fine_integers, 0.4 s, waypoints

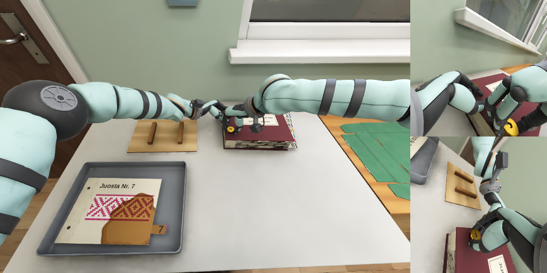R 603 -101 67, 0 0 -100, 68 74 0, 18, tips 11 23 104, 18 54 105, 3 53 105. L 663 -102 64, -30 -81 -50, -94 35 -1, 4, tips 13 -28 104, 13 -52 105, 5 -37 62. Base. Head -2 31. Camera 245 -2 455, 65 -3 -76, -3 -100 1
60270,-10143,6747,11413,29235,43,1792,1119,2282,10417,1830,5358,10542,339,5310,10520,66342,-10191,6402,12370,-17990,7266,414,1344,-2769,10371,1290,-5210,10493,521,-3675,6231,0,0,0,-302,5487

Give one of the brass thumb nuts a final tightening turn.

60326,-10268,6620,19290,24807,10,122,1558,4507,9661,1736,3646,9944,337,4515,10129,66436,-10248,5800,12398,-18006,7175,1919,549,-2007,10476,1006,-6574,10600,517,-3668,6212,19,-4,-2,-302,5490
